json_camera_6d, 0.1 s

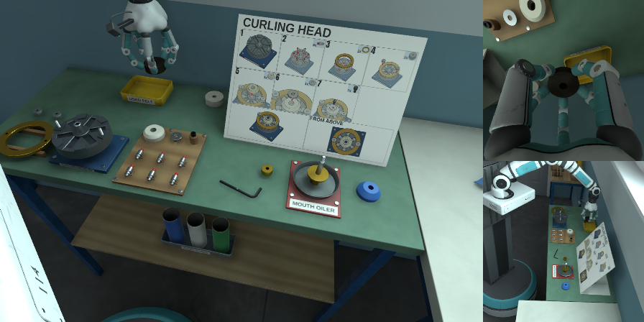R -227 -261 751, -3 67 74, -14 -74 66, 52, tips 0 -36 147, 33 -11 147, 20 27 147, -20 27 147, -32 -10 147. Base. Camera 542, 3 -66 -75
{"arm": {"position": [-0.227, -0.261, 0.751], "rotation": [-0.989, 0.089, -0.115, -0.143, -0.738, 0.660], "gripper": 0.052, "thumb": [0.000, -0.036, 0.147], "index": [0.033, -0.011, 0.147], "middle": [0.020, 0.027, 0.147], "ring": [-0.020, 0.027, 0.147], "little": [-0.032, -0.010, 0.147]}, "base": [0.000, 0.000, 0.000]}

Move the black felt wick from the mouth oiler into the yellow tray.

{"arm": {"position": [-0.261, -0.276, 0.785], "rotation": [-0.999, -0.035, -0.006, 0.022, -0.747, 0.664], "gripper": 0.049, "thumb": [0.000, -0.034, 0.147], "index": [0.032, -0.011, 0.146], "middle": [0.019, 0.025, 0.146], "ring": [-0.019, 0.026, 0.147], "little": [-0.029, -0.009, 0.146]}, "base": [0.000, 0.000, 0.000]}
